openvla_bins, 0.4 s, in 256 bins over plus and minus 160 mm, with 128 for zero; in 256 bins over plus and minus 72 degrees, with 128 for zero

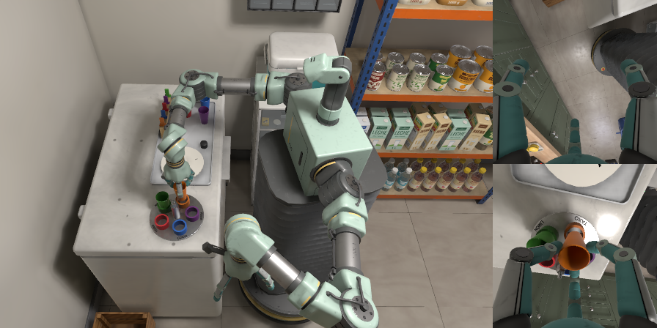R -241 85 1387, -3 61 79, 94 28 -18, 40, tips 0 -29 146, 24 14 146, -23 13 146. L -14 300 1014, -3 61 79, -21 -78 59, 142, tips 0 82 147, 71 -41 147, -71 -41 147. Base. Camera 1275, 3 -61 -79

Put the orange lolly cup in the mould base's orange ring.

128 130 133 128 128 128 45 128 128 128 128 128 128 128 128 128 128 128 128 128 128 128 255 128 128 128 128 128 128 128 128 128 128 128 128
